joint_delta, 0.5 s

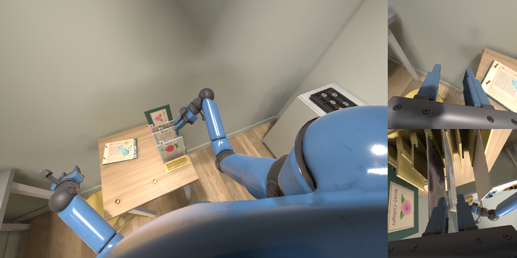R joints 6 22 90 56 -114 -69, 534 -92 994, -10 77 -63, -99 -1 14, 20. L joints 32 -9 116 10 -52 165, 499 442 939, 76 32 -56, 35 -94 -5, 42. Torso joints 706. Base. Camera 96 -25 1620, 52 -20 -83, -36 -93 0

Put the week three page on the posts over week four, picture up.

R498501495495499494480 B500500500
